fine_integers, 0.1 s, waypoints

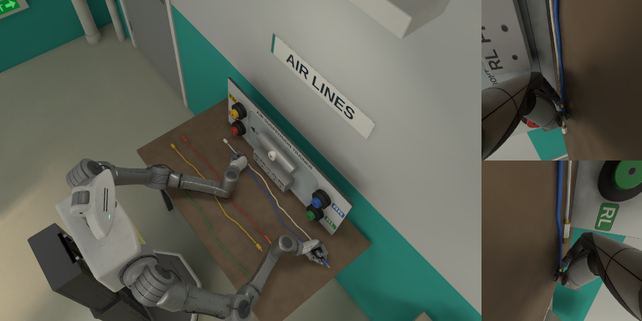R 726 -477 792, 15 -83 -53, 98 18 0, 0, tips 17 40 134, 17 64 137, 7 48 70, -11 45 62. L 728 196 792, 14 84 -53, -99 16 -1, 0, tips 18 -43 132, 16 -66 137, 7 -48 69, -11 -46 61. Base. Camera 131 -602 2493, 31 39 -87, 80 -61 1
72601,-47670,79186,14372,17192,-7952,0,1675,3975,13436,1672,6360,13676,707,4752,7030,-1062,4459,6174,72764,19586,79156,-14554,17047,8001,0,1758,-4330,13164,1636,-6617,13702,718,-4758,6890,-1115,-4557,6062,0,0,0

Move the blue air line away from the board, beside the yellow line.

71343,-47427,80261,14501,17283,-8001,0,2388,8769,10515,2887,1180,10248,706,4849,6776,-1063,4600,6021,71523,19179,80279,-14495,17259,7998,0,2254,-8108,10966,2885,-1153,10295,715,-4853,6780,-1114,-4645,6023,20,52,2
